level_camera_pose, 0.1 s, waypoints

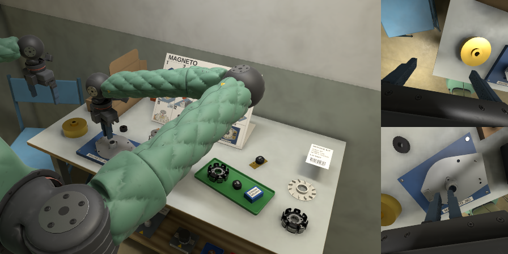R -296 739 949, 1 100 1, 71 0 -70, 14. L -565 668 1090, 0 100 0, 90 0 -43, 110. Base. Camera 818, 1 59 81, 100 -2 0
R426685487501600501571500430014 L359667523500600500590500457110 B500500500

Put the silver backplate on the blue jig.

R428686485504600505571501430050 L359667522500600500590500457110
